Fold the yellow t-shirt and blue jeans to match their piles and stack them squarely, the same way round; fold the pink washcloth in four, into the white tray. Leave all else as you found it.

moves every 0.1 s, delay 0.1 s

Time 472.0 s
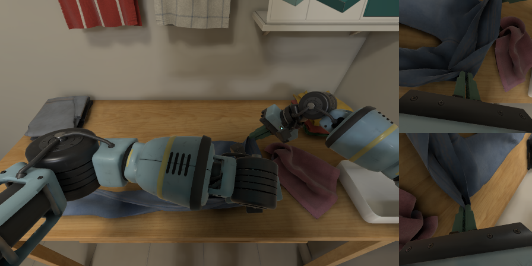C545 R544616357445580524424440526002e609577276 L533618306520591537598480495005e445565294 E500545

R510515500 L508512499499500502500
R508513500 L506510499499499502500
R505508500 L504506499
hold
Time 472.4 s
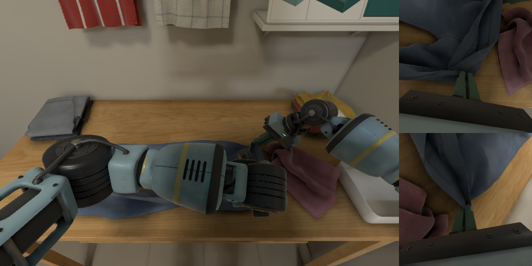C545 R548623357446581523423442527002e610578274 L536623306517592536599483496005e450568292 E500545

hold
hold
L500501500
hold
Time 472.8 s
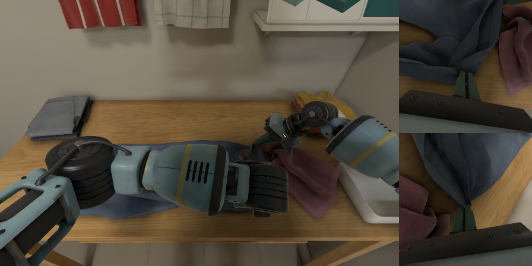C545 R549624357446581524423442527002e610579274 L536624306517592536599484496005e450568292 E500545

hold
hold
R500500500500500499510 L501502500500500500510
R501501500500500499519 L501503500500500500519
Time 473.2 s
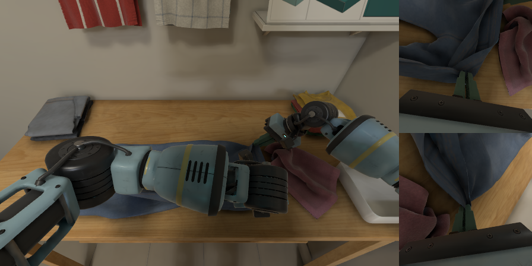C545 R549624357446581524423442527002e610579274 L536624306517592536599483496005e450568292 E500545

hold
R502501500499500500511 L501502500500500500515e501497501
hold
R501500501
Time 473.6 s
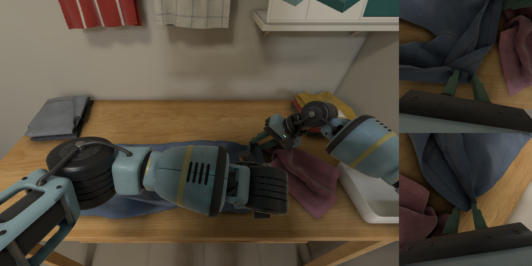C545 R549624357447582523423442527033e610578274 L537625305517592536599483496036e451568292 E500545

R501499501 L500498499
R502497500 L500494498
R503495499 L500492497
R503495499 L500490496500500500503
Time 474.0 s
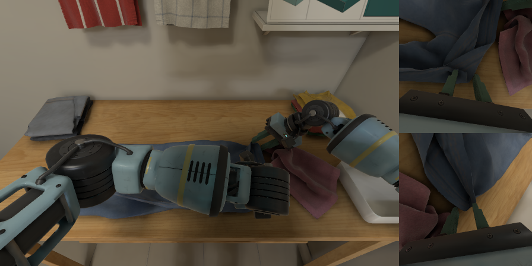C545 R550623357447582523423443527032e610578274 L537623305517592536599484496036e451567292 E500545

R503495499 L499489496
R504495499 L499489497
R504494499 L499489497
R504494499500500500503 L498489497500500500503
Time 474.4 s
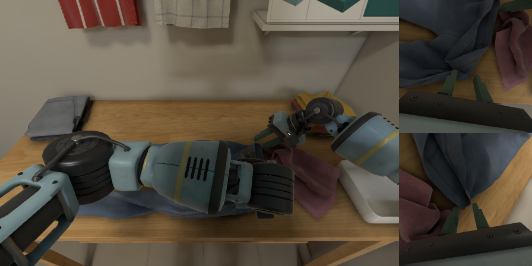C545 R551621356447582523423442527032e611577274 L537619303517592536599483496039e450565293 E500545

R504494499 L498488498
R504493498 L498488498
R504493498 L496488499
R504493498 L493488501499500501500
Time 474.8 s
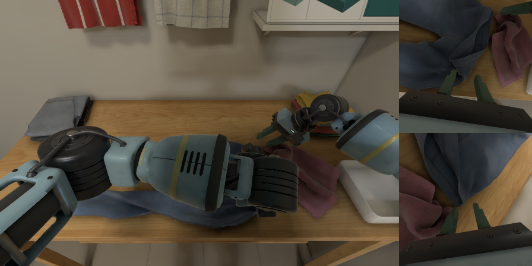C545 R553618356447582523423442527035e613576273 L536614302517592536599483496042e450563293 E500545

R503493498 L488487502498500501500e489490503
R503492497500501500503 L482487503498500500503e483490504
R503492497499501499500 L475486504497500500500
R503493496499502498500 L469487504497500501500
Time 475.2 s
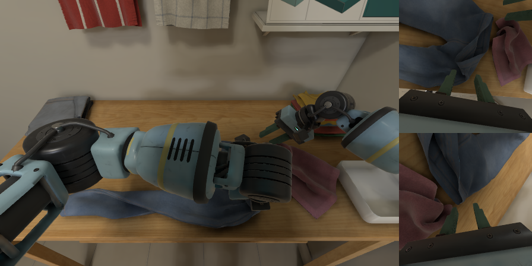C545 R555615355447582523423442528038e614575272 L530608303516592534599484497045e445560295 E500545

R502491497499502497500 L463485506498501501500
R503492496498502497503 L458486507498500501500
R503492495498502497500 L455487507498500501500e456490498
R503493494498502497500 L452488507498500501504e453490494
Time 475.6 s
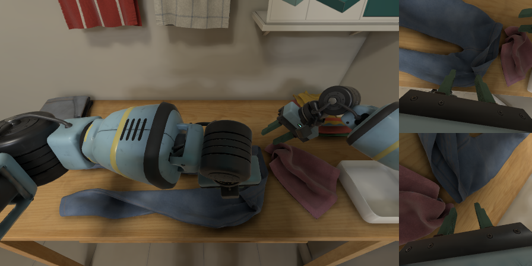C545 R556611353451584523422446531041e616572272 L515602305515594531599485497045e429557295 E500545

R503492494 L450489507497500501500e451492490
R502492494499501498503 L449491507497500501500e451494487
R502493493498502497500 L449493506498500501500e452495484
R502492493498502497500 L450494505498500501500e453496480
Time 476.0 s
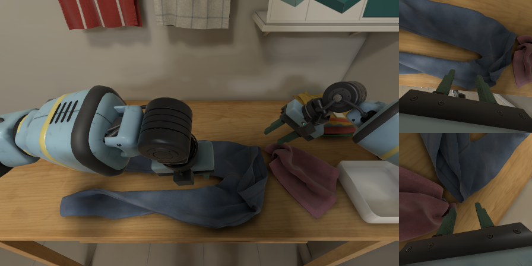C545 R557608351455586523421449534044e618570271 L493598308515595527599486497049e408554291 E500545

R503491493499502497500 L452496505498500502500e459496479
R502493492499502497504 L454500504497500502504e463496478
R502494492498502498500 L455500504498500503500
R502493492498502498500 L455499504498499503505
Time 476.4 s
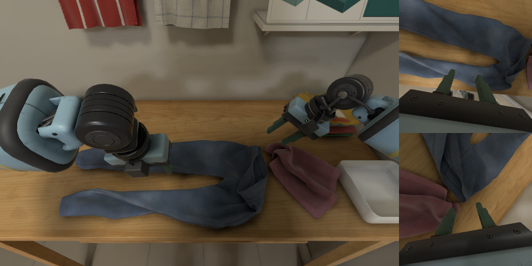C545 R558605347459589522420454538048e620568271 L472596310513596524599488497050e389552282 E500545

R502493492498502498500 L454500504498499503500
R501493492499501498500 L453501503498500503500
R501493492499501498500 L454500503498500503500
R502494491498502497504 L455499503499500503500e477493473
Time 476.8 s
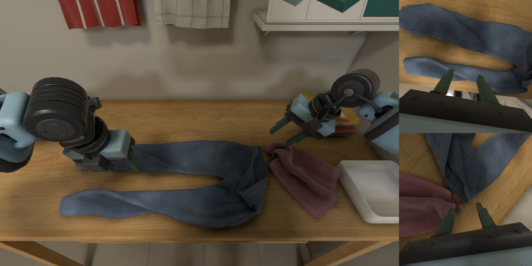C545 R559601344462590521420457541048e621566270 L451596311509597521600492498055e376551270 E500545

R501494492 L456500503499500503500e480493474
R500495492499501498500 L458500502498499503504e482495475
R500495492499501498500 L459500502498499503500
R501495493499501498500 L461499503499500503500
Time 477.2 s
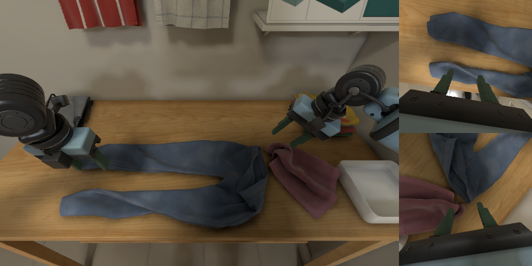C545 R559599340466592520419461544052e622565269 L432596313504598519600496499055e366549258 E500545

R501496493499501498500 L464500502499500502500
R500496493499501499503 L465500502499500502500
R500496494499501499500 L468500501499500502500
R500496495499501499500 L473500501
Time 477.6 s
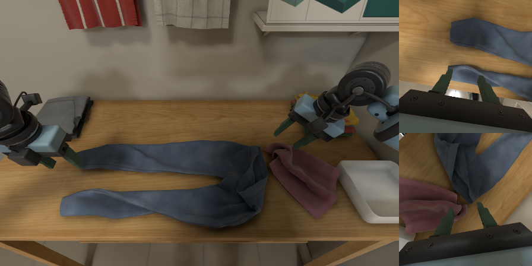C545 R559597337469593520419463545055e623563268 L416596313501599517600499499059e361548249 E500545

R500498497499501499500 L485500501
L495500500500500501500
hold
hold
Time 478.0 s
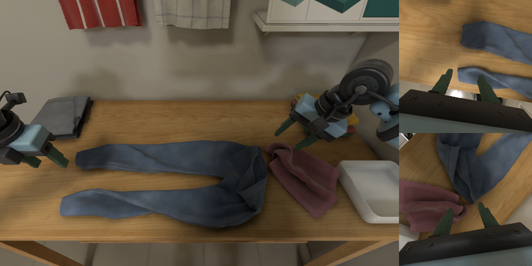C545 R560596336470594519419465547055e624563268 L408596314500599516600500499059e359547245 E500545

hold
hold
R496501498499499498500 L499501502501503500500
R493502496499499497500 L498501504501507500500
